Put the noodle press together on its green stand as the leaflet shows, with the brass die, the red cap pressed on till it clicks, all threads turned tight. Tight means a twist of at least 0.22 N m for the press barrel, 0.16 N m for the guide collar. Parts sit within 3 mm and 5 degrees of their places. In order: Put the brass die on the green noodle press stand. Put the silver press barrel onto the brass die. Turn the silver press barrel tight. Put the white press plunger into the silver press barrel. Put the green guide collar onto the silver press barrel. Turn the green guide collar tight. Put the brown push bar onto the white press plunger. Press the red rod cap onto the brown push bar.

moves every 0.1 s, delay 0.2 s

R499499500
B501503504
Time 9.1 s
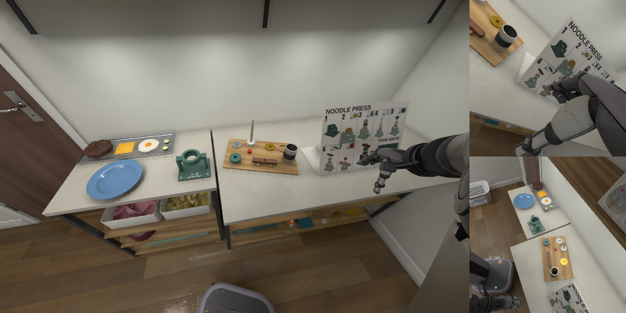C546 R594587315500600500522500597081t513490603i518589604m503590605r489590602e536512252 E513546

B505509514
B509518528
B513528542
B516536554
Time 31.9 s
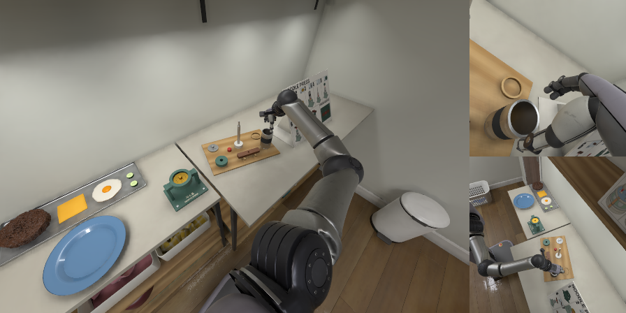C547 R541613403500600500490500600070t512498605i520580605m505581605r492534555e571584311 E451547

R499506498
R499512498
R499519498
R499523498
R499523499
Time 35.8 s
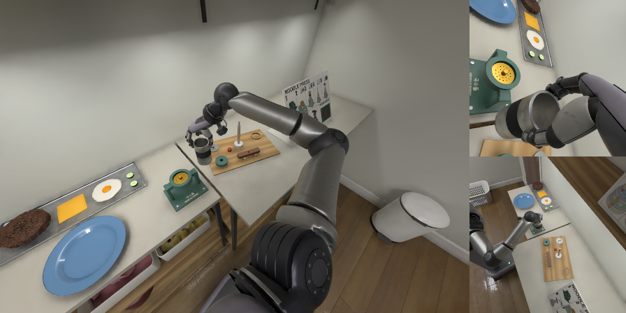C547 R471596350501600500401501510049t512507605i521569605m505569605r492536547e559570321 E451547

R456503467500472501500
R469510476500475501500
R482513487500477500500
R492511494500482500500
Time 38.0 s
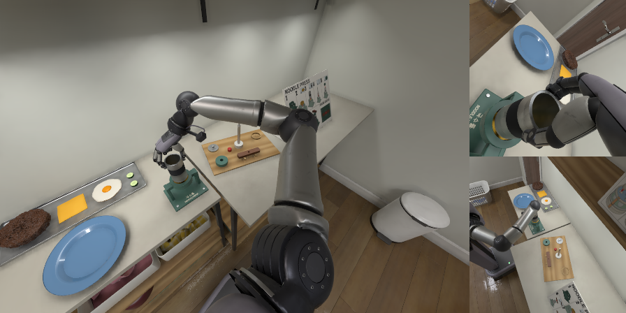C547 R449600334500600500411500454049t512508605i521569605m505569605r492536547e539560327 E451547

R500503498t503524496i498487498
hold
R500500499
hold
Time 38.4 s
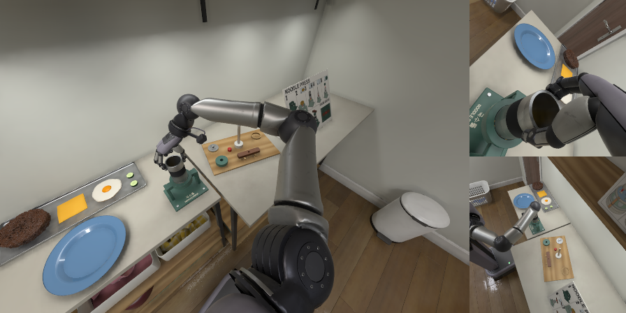C547 R449602334500600500411500454049t512508605i521569605m505569605r492536547e540561328 E451547

hold
R500500499500516500500
R499500499500534500500
R500500499500550500500
R500500499500558500500
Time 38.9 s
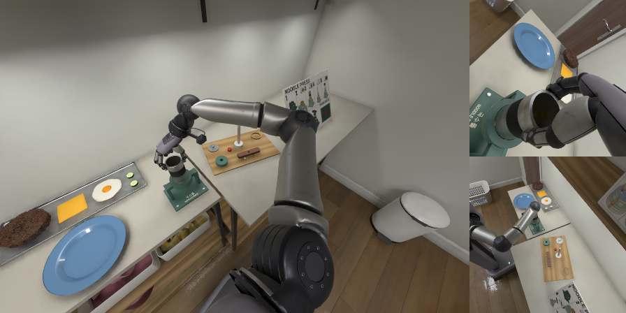C547 R449602335500600500410500457049t513508605i520569605m505569605r492536547e540561328 E451547

R499500499500562501500e509493495
R499500499500564501500
R499500499500565501500
R500500499501565501500
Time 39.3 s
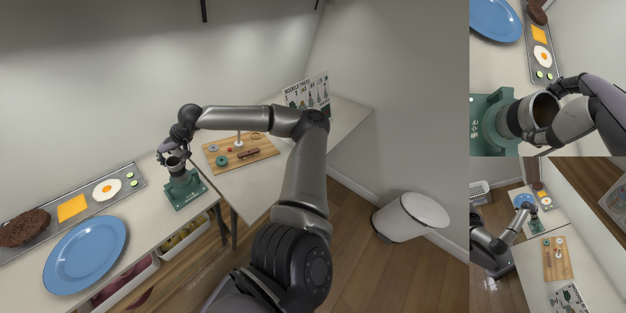C547 R449602335501600500402501518049t513508604i520569605m505570605r492536547e546559325 E451547

R500500499501566501500e461472500
R500500499501566500500
R500500500501565500500
R500500499501565499500
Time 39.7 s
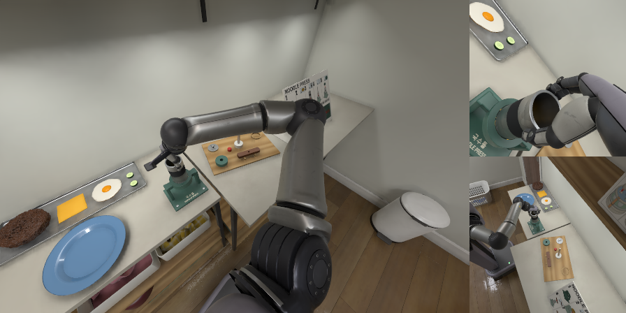C547 R449602335500600499440501580049t513508604i520569605m505570605r492536547e538551325 E451547

R500500499501565499500e442485492
R500500499501565499500e444487488
R500500498501565499500e445480479
R500500498501564499500e446473470
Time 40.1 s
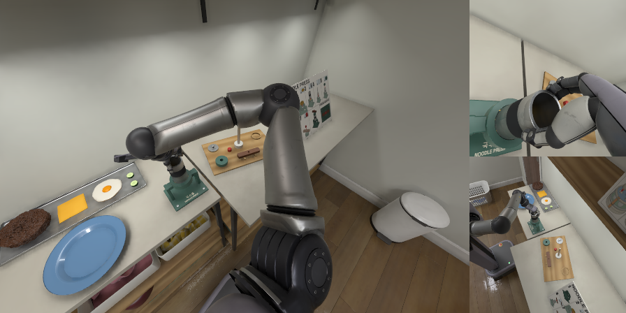C547 R449603335500600499512501599049t513508604i520569605m505569605r492536547e520543323 E451547

R500500498501562499500e449474465
R500500498501559500500e454481466
R500499498501551500500e462489471
R500501499500542500500t500518498i499490499m501492499e470495478
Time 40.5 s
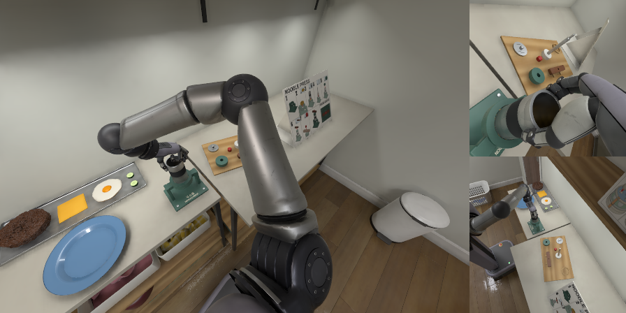C547 R450603335500600500576500565049t513507604i520569605m505569605r492536547e503536315 E451547

R500501499500527500500t500506500i499497500m500497500
R500501499500514500500t500499500i500501500m500501500e488498490
Rt501498500i500502500m499502500
Rt501497500i500503500m500503500
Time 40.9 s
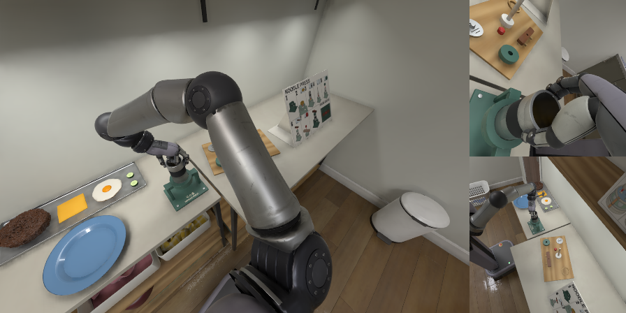C547 R450603335500600500598500522049t513507604i521569605m505569605r492536547e492533307 E451547

Rt501496500i500504500m500504500
Rt500493500i500508500m500508500r500499504
Rt500495500r500498505
Rt499498500i499505500m500504500r500498506
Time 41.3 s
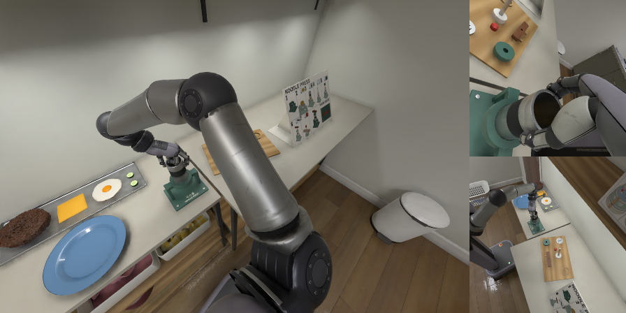C547 R450603335500600500599500514057t513503604i521572605m505573605r492536547e491532305 E451547

Rr500499505
R499499499500490500500e500492492
R499499499500471501500r500500502
R499498498500451501500
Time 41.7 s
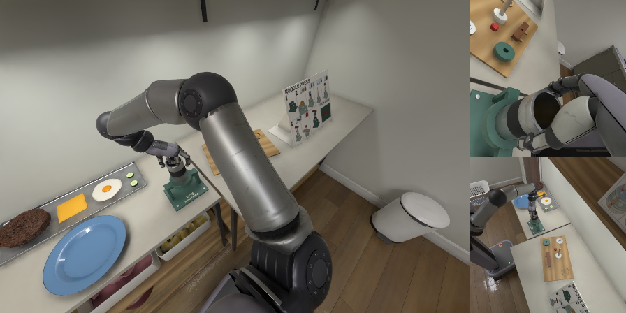C547 R450603335500600500599500515068t513499604i520579605m505579605r492534553e491532305 E451547

R500498498500439500500
R500498498500433500500e538478497
R500499499500431500500e548485507
R499499498500430500500e556491513
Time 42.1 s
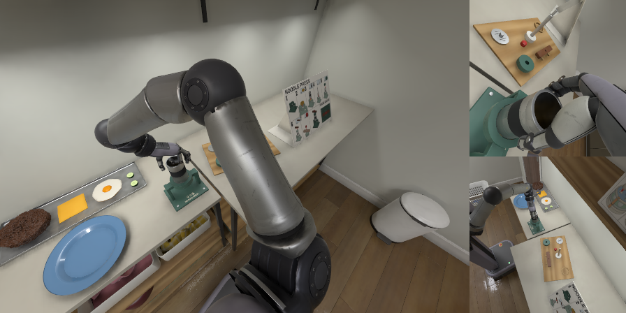C547 R449603335500600500583501556067t512499604i520579605m505579605r492534555e495526302 E451547

R499499498501430500500
R499499498501430500500e563506519
R500499498500430500500
R500499498500431500500
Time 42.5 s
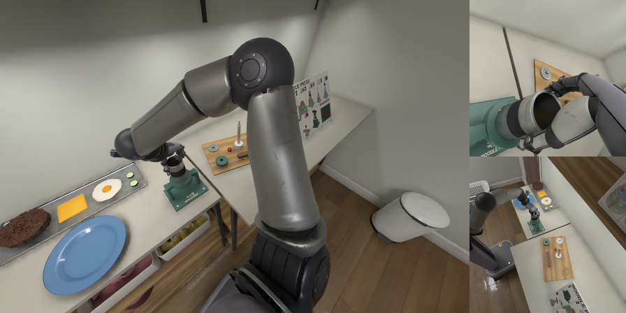C547 R449603335500600499516501599067t512499604i520579605m505579605r492534555e511522304 E451547

R500500498500433501500
R500500498500435501500e552542525
R499499499501438501500e545558531
R499499500501440501500e534565531
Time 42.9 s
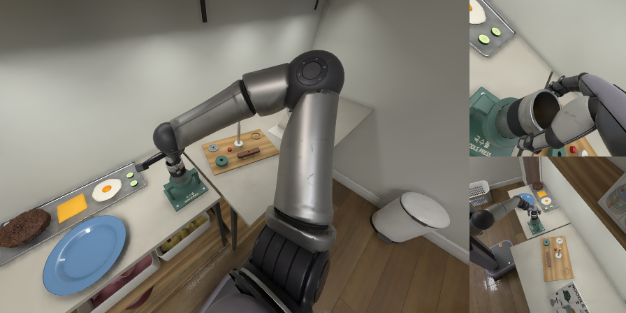C547 R449603335501600499440501580067t512499604i520579605m505579605r492534555e532528312 E451547

R500499501501441501500
R501500501500441500500
R500499500500443501500
R499499499500448501500t500501500i500498500m501499500
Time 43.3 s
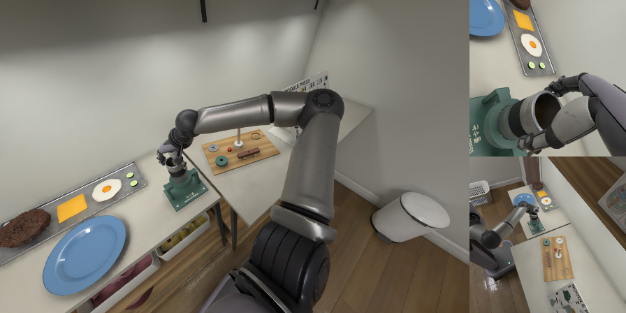C547 R449603334501600499402501521067t512499604i520579605m505579605r492534555e544547321 E451547

R499499499500461502500t500509500i500490500m501491500
R499499499500477501500t500512500i500487500m500488500
Rt500512500i500489500m500488500
Rt500500499i501500500m500500499
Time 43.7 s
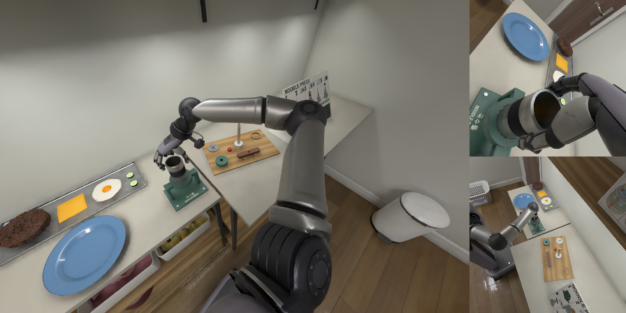C547 R449603335501600500407500463063t513501605i520576605m505577605r492534555e540554325 E451547

R500499499500510500500t500511500i500495500m500496499r500500499
R501499499500526500500t501523497i499489499m500490497r500500498e515498495
R501499499501542500500t502531494i498484498m500485497
R500499498501551500500r500500498
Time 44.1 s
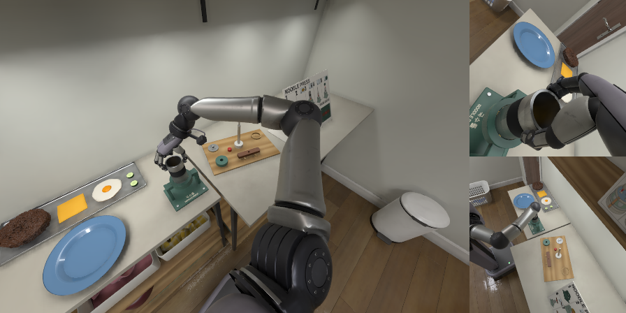C547 R449603335500600500410500457052t513506604i520571605m505571605r492534555e539554326 E451547

R499499498501556501500t503530493i498482497m500483496r500500498
R499499498500557501500r500500498
R499499498500557501500r500500498e486459482
R500499499500559501500e475461483
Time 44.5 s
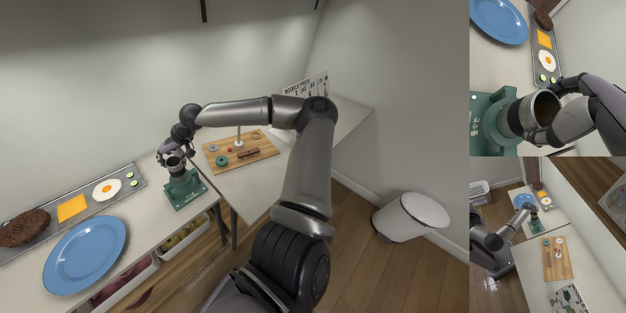C547 R449603335501600500400501509049t512509604i520570605m505570605r492534552e544548322 E451547

R500499499500562501500t504528494i498484498m499485497r500500498
R500499499501564501500t504527495i498485498r500500498e452464482
R499499499501565500500t503525495m500486497r500500498
R499499499501566500500t502525496i498486499m500487498r500501498
